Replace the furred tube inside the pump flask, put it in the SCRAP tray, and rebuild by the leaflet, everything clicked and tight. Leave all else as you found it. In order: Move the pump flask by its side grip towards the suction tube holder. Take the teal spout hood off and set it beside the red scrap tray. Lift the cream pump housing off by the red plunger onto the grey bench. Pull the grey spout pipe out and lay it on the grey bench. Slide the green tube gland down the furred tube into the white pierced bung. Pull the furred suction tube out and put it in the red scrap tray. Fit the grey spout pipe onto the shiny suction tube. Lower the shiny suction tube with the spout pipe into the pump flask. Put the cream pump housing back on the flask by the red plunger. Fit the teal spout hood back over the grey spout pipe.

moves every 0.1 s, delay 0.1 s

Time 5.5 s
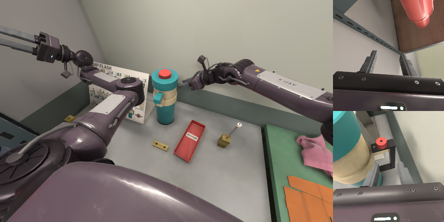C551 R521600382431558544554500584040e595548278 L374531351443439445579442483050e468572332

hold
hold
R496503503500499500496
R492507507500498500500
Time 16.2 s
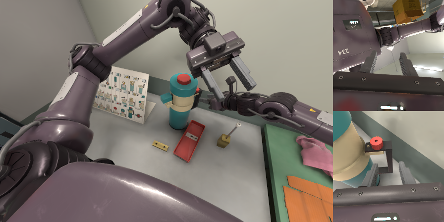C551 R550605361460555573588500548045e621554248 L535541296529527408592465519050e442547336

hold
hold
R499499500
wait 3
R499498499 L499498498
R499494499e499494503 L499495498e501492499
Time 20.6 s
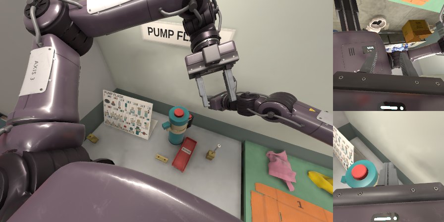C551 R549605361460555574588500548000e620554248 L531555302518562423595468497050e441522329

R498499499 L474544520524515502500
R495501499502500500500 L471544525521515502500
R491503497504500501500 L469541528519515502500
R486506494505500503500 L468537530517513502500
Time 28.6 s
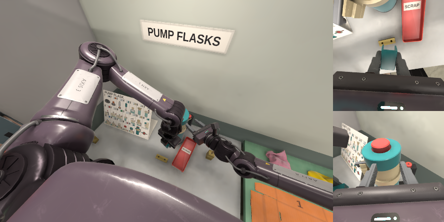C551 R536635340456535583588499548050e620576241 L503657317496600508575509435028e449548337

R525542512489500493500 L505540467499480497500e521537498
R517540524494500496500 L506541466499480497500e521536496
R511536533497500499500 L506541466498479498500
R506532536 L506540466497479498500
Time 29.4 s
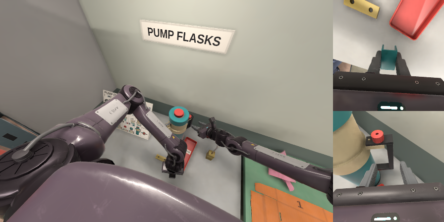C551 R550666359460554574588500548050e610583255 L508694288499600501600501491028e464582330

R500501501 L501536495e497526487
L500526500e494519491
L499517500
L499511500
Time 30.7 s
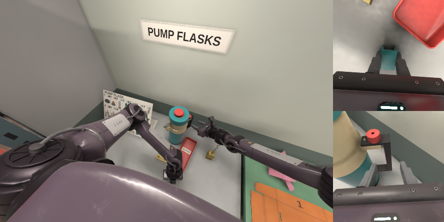C551 R550668361459554573587500548050e609584257 L509714286500600500600500497028e463597323

hold
hold
L499502500
L499501500500500500519
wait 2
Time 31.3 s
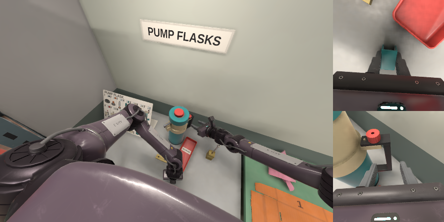C551 R550668361459554573587500548050e609584257 L509714285500600500600500498028e463597323

hold
hold
hold
hold
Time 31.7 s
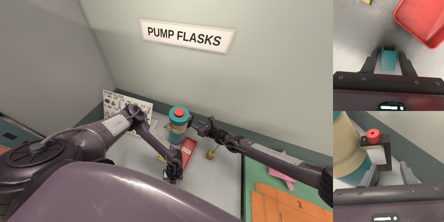C551 R550668361459554573587500548050e609584257 L509714285500600500600500498047e463597323

hold
hold
hold
L499499499
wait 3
R497504504 L499492499
R494508510 L499483500
R491511514 L499471501
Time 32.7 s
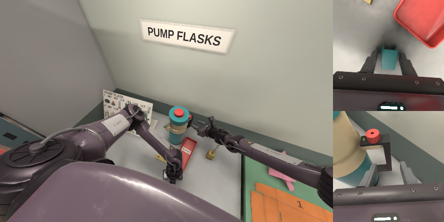C551 R550668362459554573587500549050e608584258 L509713285500600500600500498047e462597323

R489513516 L499460502500500500532
R489513516500501500500 L500454506500503500500
R490512516 L501452510500506500500e496470515
R491511514 L501452515500509500500
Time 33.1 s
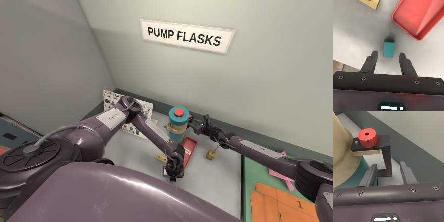C551 R546674369460554574588500548050e600589263 L509697287500600500600500496047e459589328

R493508511500500500492 L501453519500512500500
R496505505 L500455521500514501500
L500455522500514501500
L501455523500514500500
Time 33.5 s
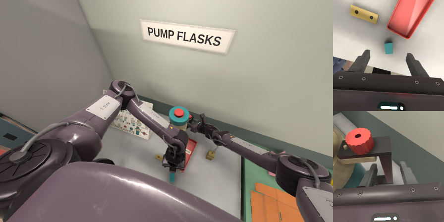C551 R543678374460555573588500548050e593593267 L509676295500600500598500479079e456575334

R501498498500500499492 L502456523500514500500
L502456523500513501500e490466504
R500499499500500500492e497501502 L502457525500513501500e492459502
Re496500503 L503458527500514500500e491457499
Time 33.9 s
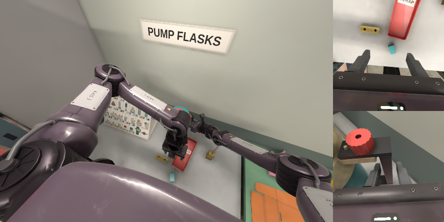C551 R543678374460555573588500548034e593592267 L510657306500600500591500459079e450560337

R499499499500500500492 L504460529500514500500e491461497
L504463532500514500500e492464495
R500499498500500500492 L504465535500515500500e493469494
L506468538500515500500e497476494
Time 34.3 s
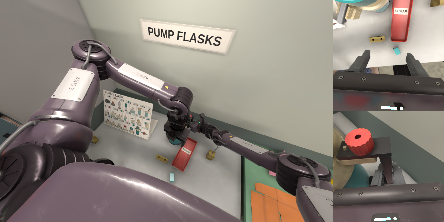C551 R543678374460555573588500548018e593592267 L512639319500600500580500441079e446542335

L507471540501515500500
L508475541501514501500
R500499499501500500494 L509479542500514501500e514478494
L509483542500514500500e517480494
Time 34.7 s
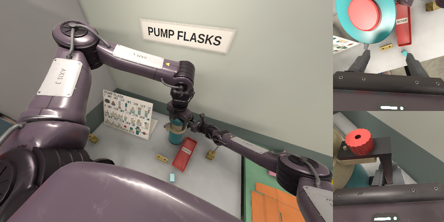C551 R543678374460555573588500548015e593592267 L515626337500600500565500424079e445533333

R500499498 L509486540501512500500e517490497
L507491530501509500500e516497499
L504495519500506500500
L502497508500503500500
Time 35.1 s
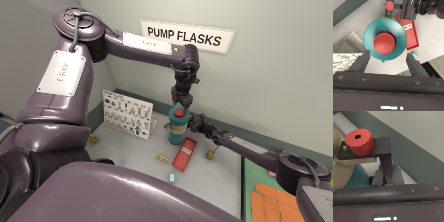C551 R543678374460555573588500548015e593592267 L518620354500600500550500414079e451527331

hold
hold
hold
hold
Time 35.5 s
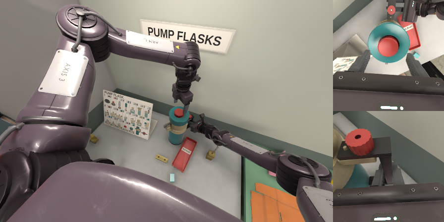C551 R543678374460555574588500548015e593592267 L519620356500600500548500412079e453526331

hold
L500500498
L500500497
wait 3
R500501499500500500504 L500507499
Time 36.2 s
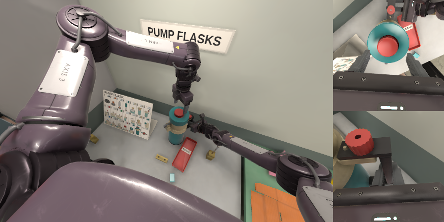C551 R543678374460555574588500548015e593592267 L519620356500600500548500412079e453527331

R500502499 L500514499
L500519499
L500520500
L500520500
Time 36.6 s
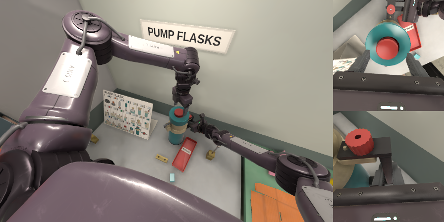C551 R543678374460555573588500548015e593592268 L519625356500600500548500412079e453529332

L500516500
L500509499500501499500
hold
hold
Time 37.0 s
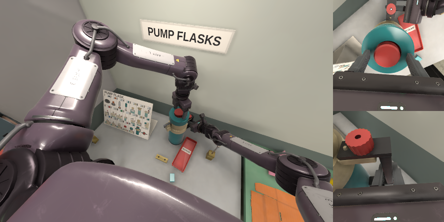C551 R543678374460555573588500548015e593592267 L520632356500600500548500412079e454533333

L499499499500499500495
hold
hold
hold
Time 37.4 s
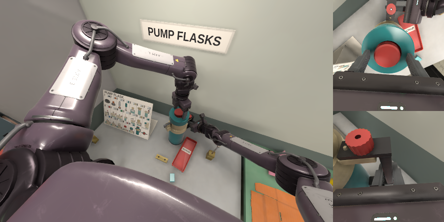C551 R543678374460555573588500548015e593592267 L519632356500600500548500412079e454533334

L500500499500501500495
hold
L499499499501500500495
L499499499
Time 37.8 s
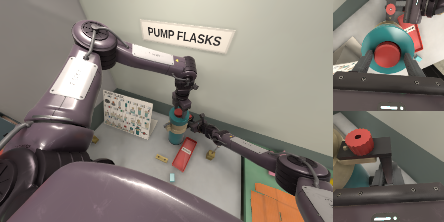C551 R543678374460555573588500548015e593592267 L520632356500600500547500412069e454533334

L500499499500500500495
hold
L500500499500500500495
L499500499
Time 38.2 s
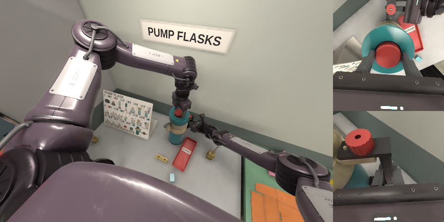C551 R543678374460555573588500548015e593592267 L520632356500600500548500412059e454533333

L499500499500500500495
hold
L499500499500500500495
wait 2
R500503498501500499492 L500496499500500500492
R500505499501500498500 L500493500
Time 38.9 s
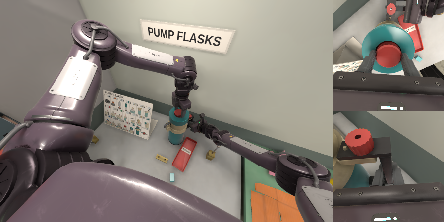C551 R543678374460555573588500548015e593592268 L519632356500600501548500412055e454533334

R501506498502500497500 L500490500
R501508498502500496500 L500486499
L499484499
L499487500
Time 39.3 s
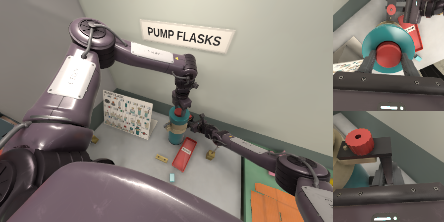C551 R543678374460554574588500548015e592593267 L519629356500600501548500412055e453532333

L500483501
L501478500
R501506498501500497500 L501478500
R500504498500500498500 L499482499
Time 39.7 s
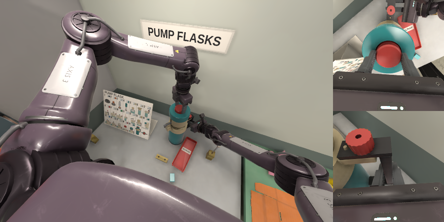C551 R543678375460554574588499548015e592593268 L520622357500600501547500412055e453528332

R500502498500500499500 L499489500
R500500498500500500500
hold
L500498498
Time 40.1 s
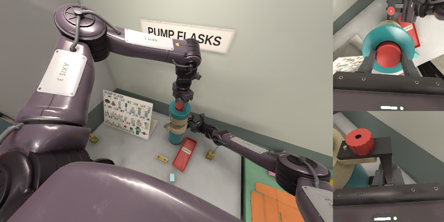C551 R543678374460555573588500548015e593592267 L519618357500600500548500412055e452526331

hold
hold
hold
R500500498500500500535 L496496504
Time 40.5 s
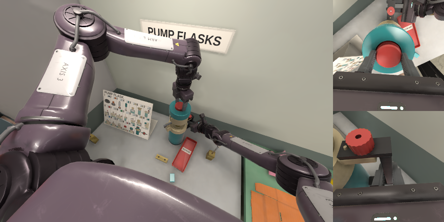C551 R543678374460555573588499548015e593592267 L519617356500600500548500412055e452526331

L491492512
L485487522501502500500e497493497
L480486531503506499500e495492497
L477492538506515499500e491496498
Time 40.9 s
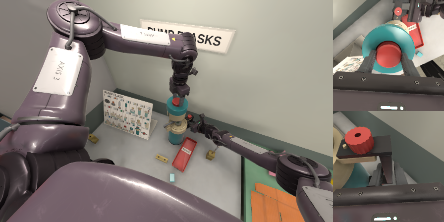C551 R543679374460555573588500548030e593592267 L515614364501600501545501411055e450524330

L475502541509522499500
L477516537509523499500e489514505
R501497499 L481528531507520500500e492526510
R503494494 L485539522504516502500e499532512
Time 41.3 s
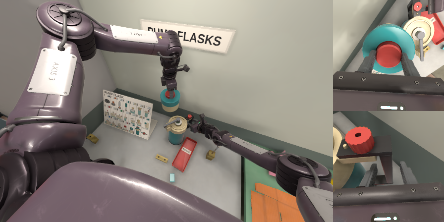C551 R543678374460555573588499548050e593592267 L505618381504599512516511402055e444525330

R506490488 L489544515501512502500e505536512
R511485481 L494547508499508502500
R514479476 L496548503498505502500
R515476473 L497548499497504502500
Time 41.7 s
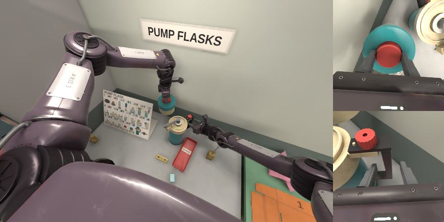C551 R547673368460555574588499548050e600589263 L501638388503599512500512401055e444539334

R513476472500500501516 L498548497496502501500e519537505
R507475473502500501500 L498548496495500501500e522539503
R498473475504500502500 L498550495494500502500
R485472474507500504500 L499549495495500501500
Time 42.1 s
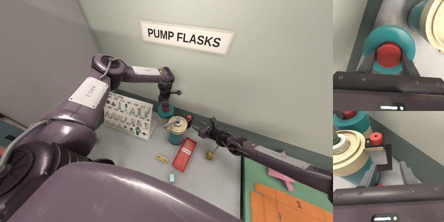C551 R551664356460553575588499548050e611582254 L499662388501600504497504400055e451554336

R475469475512500506500 L500545496497499500500
R468476475516499509500 L499540497e525540492
R466483477518499511500 L499532498
R469490479520500512500 L499522498
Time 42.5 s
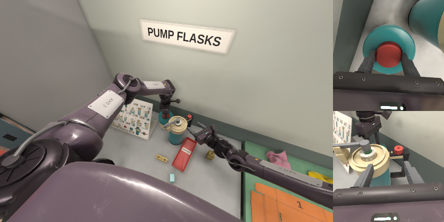C551 R540652346455534583588500548066e616583245 L499681387500600500498500400055e461570334

R473495482521500511500 L500512498
R480499486518500509500 L499508498
R487500490512500506500 L499507498
R493500494506500503500 L499504497
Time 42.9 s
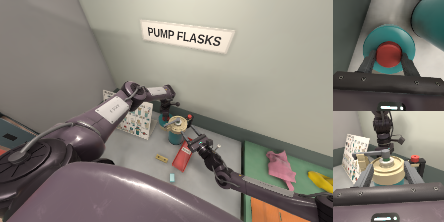C551 R530650340452504588588500548066e609597243 L500688387501600500497500400055e466577332

hold
hold
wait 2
L499498498
hold
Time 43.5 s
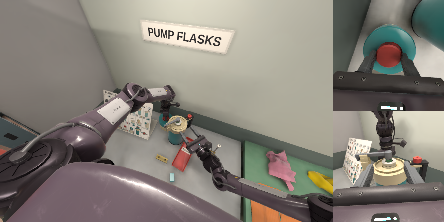C551 R529650339452500588588500548066e606600243 L500688388501600500498500400055e467578331

hold
hold
L499497497
hold
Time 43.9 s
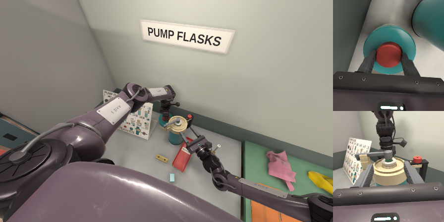C551 R529650339452500588588500548066e606600243 L500688388500600500497500400055e467578331

L499498498
hold
hold
hold
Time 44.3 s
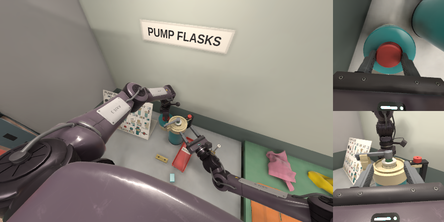C551 R529650339452500588588500548066e606600243 L500688388501600500497500400055e467578331

L499499497500500500519
hold
hold
hold
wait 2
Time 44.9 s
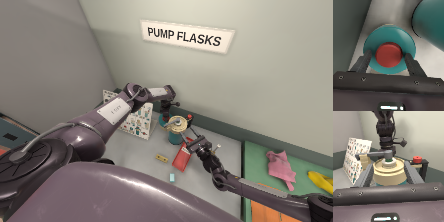C551 R529650339452500588588500548066e606600243 L500688388500600500497500400074e468578331

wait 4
L498497497
hold
hold
hold
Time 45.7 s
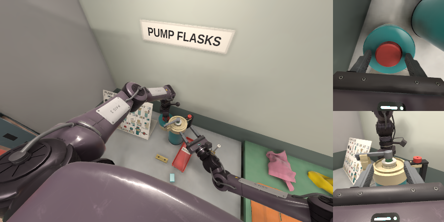C551 R529650339452500588588500548066e606600243 L500687388501600500498500400074e467577331

L498493496
L498486495500500501492
L499473495
L501462492500498500500
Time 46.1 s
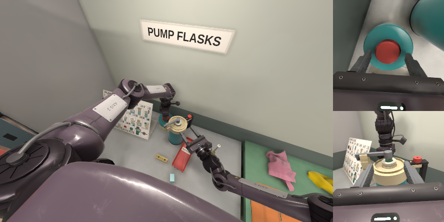C551 R529650339452500588588500548066e606600243 L499684387500600500497500400074e464574333

L501455489500493501500
L502454484500488502500
L504454481501486503492
L506455479501485503500
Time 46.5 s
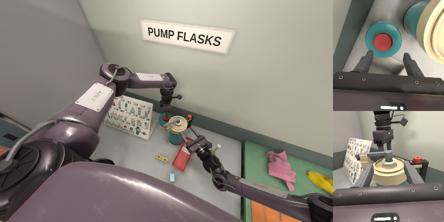C551 R529650339452500588588500548066e606600243 L501664382498600501510501401059e454561336

L510457477500484503492
L514460474500484503500e506474499
L519466470500486501500e508470498
L524471467500488498500e505479498
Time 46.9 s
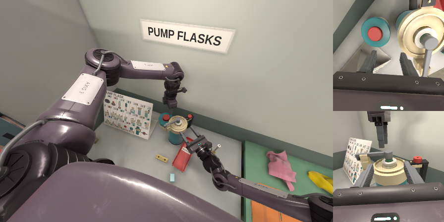C551 R529649339452500588588500548066e607600243 L506646372494600501533503406051e450550336

L526478467499490496500
L525485470499492496500e508493499
L520490477499494497500e511490498
L514494485
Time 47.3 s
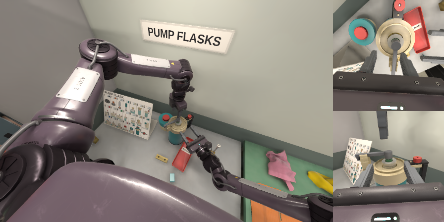C551 R529650339452500588588500548066e606600243 L517638359499600500546501411051e451543336

L507497492500498499500
hold
hold
hold
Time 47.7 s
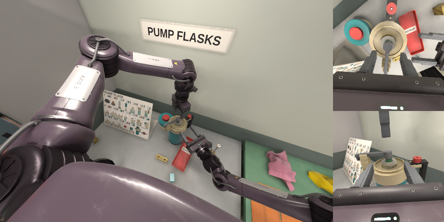C551 R529649339452500588588500548066e606600243 L519636356500600500549500413051e452541336

hold
hold
L500500499
L500500500
hold
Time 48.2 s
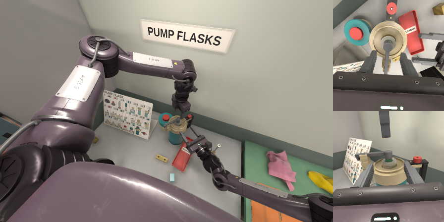C551 R529649339452500588588500548066e606600243 L519636356500600500548500413051e453541336

hold
L499500499
hold
R498500502 L499503499
R494502508 L499508499
R490505515 L499514499500501500500
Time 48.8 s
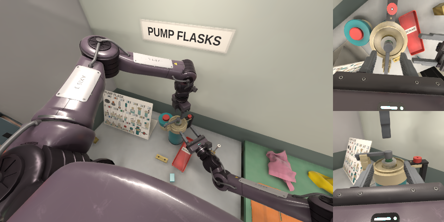C551 R529650340452500588588500548066e606600243 L519637357500600500548500413051e453542336

R487507520 L499517499
R487507522 L499519499
R488505520 L499519499
R489503518 L500517498
